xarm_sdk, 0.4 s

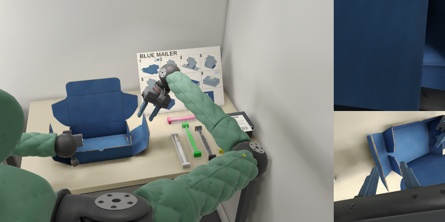R 865 -239 1000, -20 47 -86, -20 84 50, 45. L 820 79 902, 81 19 -56, -23 97 0, 2. Base. Camera -294 -334 1880, 81 0 -59, 2 -100 2
right.set_servo_cartesian([865.2, -239.3, 1000.0, 149.7, -4.3, -164.4])
right.set_gripper_position(348)
left.set_servo_cartesian([820.4, 78.8, 901.9, -179.8, 56.2, -166.5])
left.set_gripper_position(16)
base.move(0.0, 0.0, 0.0)

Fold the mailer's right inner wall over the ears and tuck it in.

right.set_servo_cartesian([892.9, -287.0, 947.1, 126.2, -0.1, -165.1])
left.set_servo_cartesian([821.3, 79.5, 899.7, -180.1, 56.8, -166.4])
left.set_gripper_position(2)
